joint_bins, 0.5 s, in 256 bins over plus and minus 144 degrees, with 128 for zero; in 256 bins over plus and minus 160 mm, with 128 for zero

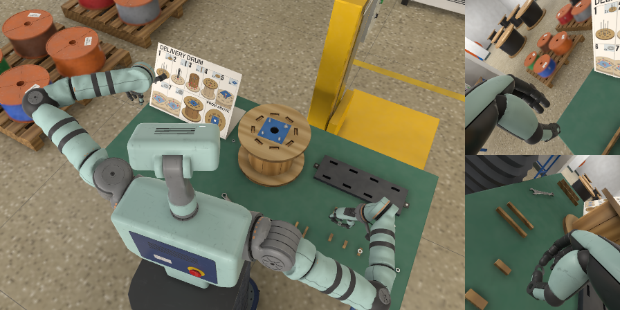R joints -7 63 2 98 -108 94 71, 307 -414 71, 0 2 -100, 18 98 2, 4, tips 15 26 91, 15 49 92, 5 37 57. L joints 101 93 -86 125 122 -128 161, 398 375 348, 0 0 -100, -41 -91 0, 27, tips 13 -20 104, 18 -59 105, 3 -59 105. Torso joints 345. Base. Camera -332 -259 1289, 54 21 -82, 34 -94 -1

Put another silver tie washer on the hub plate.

133 128 126 131 127 129 134 3 128 128 128 128 128 128 128 128 128 128 128 128 128 128 128 128 84 128 128 128 128 128 128 128 128 128 128 128 128 128
